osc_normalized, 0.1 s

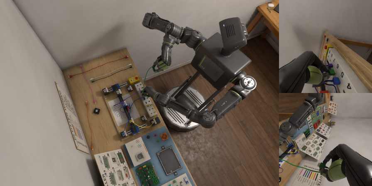R 442 -178 473, 74 -20 -64, 26 96 1, 4, tips 17 33 124, 16 61 125, 6 44 65, -10 43 58, -22 41 52. L 478 -208 78, 51 -38 -77, 45 88 -15, 0, tips 14 -41 125, 18 -52 126, 7 -45 63, -10 -43 56, -22 -42 51. Base. Camera 881 167 1424, -27 -28 -92, -77 64 3

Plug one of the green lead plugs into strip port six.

[0.000, 0.000, 0.000, 0.000, 0.000, 0.000, 1.00, 0.000, 0.000, 0.000, 0.000, 0.000, 0.000, 0.000, 0.000, 0.000, 0.000, 0.000, 0.000, 0.000, 0.000, 0.000, -0.004, 0.005, -0.006, 0.000, 0.000, 0.014, 1.00, 0.000, -0.006, 0.000, 0.000, 0.000, 0.000, 0.000, 0.000, 0.000, 0.000, 0.000, 0.000, 0.000, 0.000, 0.000, 0.000, 0.000, 0.000]
